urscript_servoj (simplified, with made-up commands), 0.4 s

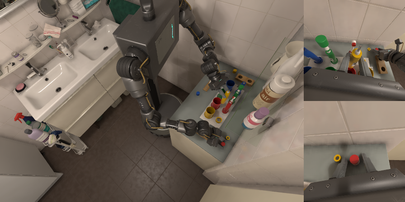R joints 14 16 -21 84 -6 -49 30, 631 -261 20, 71 2 -71, 2 -100 -1, 46. L joints 33 12 -58 114 -13 -83 57, 531 -17 211, 72 -28 -64, -36 -93 -1, 27. Torso joints 883. Base. Camera 470 -590 1093, -34 34 -88, 87 47 -16
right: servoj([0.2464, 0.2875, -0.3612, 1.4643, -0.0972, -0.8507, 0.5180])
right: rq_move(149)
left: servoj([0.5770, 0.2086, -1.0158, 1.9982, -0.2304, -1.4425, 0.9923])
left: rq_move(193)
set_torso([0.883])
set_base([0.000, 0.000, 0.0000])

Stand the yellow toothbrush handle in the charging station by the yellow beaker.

right: servoj([0.2465, 0.2871, -0.3613, 1.4627, -0.0971, -0.8493, 0.5180])
left: servoj([0.6560, 0.1290, -1.1394, 1.7620, -0.2385, -1.2183, 1.0087])
left: rq_move(207)
set_base([0.000, 0.000, -0.0001])
